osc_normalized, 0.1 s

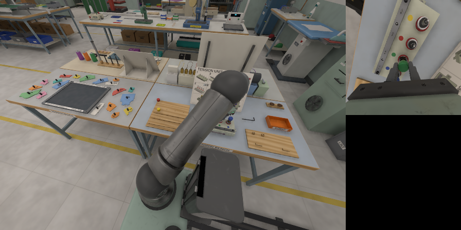R -249 -517 94, 0 0 -100, 52 -85 0, 27. Base. Camera -48 75 735, 16 -62 -77, -97 -25 0

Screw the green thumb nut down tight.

[0.000, 0.000, 0.000, 0.000, 0.000, -0.026, 0.63, 0.000, 0.000, 0.000]
